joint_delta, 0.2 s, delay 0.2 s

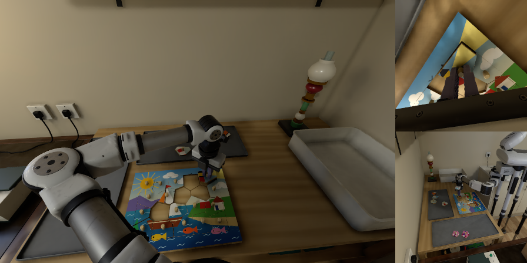R joints -69 98 89 125 82 86 -33, 632 45 49, 0 0 -100, -38 -92 0, 11. Torso joints 557. Base. Camera 255 15 561, 77 14 -62, 18 -98 0

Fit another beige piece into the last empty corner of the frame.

R502494514502514493500489 B500500500
